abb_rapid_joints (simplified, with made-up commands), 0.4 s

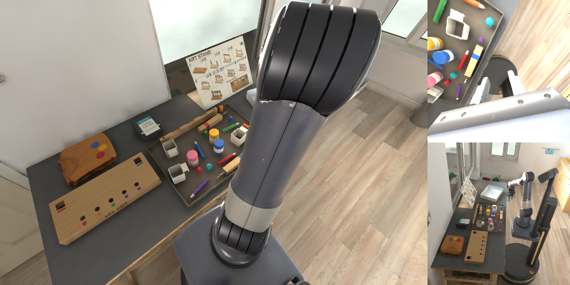R joints 53 19 106 -5 54 -15, 258 -291 239, -4 -6 -100, -58 -81 7, 43. Torso joints 527. Base. Camera 3 115 784, 51 -31 -80, -52 -86 0
MoveAbsJ [53.3,18.5,106.0,-4.7,54.4,-14.8], v10, fine, tool0;
g_MoveTo 42.9;
Set_torso [527.3];
Set_base [0.0,0.0,0.0];

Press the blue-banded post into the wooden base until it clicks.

MoveAbsJ [42.1,26.1,114.3,-7.5,36.6,26.7], v300, fine, tool0;
g_MoveTo 42.7;
Set_base [0.2,-0.2,0.0];
